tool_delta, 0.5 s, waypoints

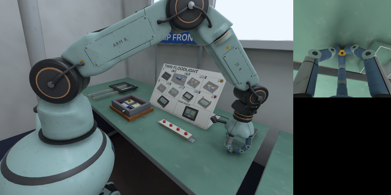R 350 435 435, 1 100 0, 88 -1 47, 11, tips 0 -14 146, 12 7 146, -12 7 146. Base. Camera 450, 0 41 91, 100 1 0

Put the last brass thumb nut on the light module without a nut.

R506497486500500495489t500515492i480488487m521488487 B499500500
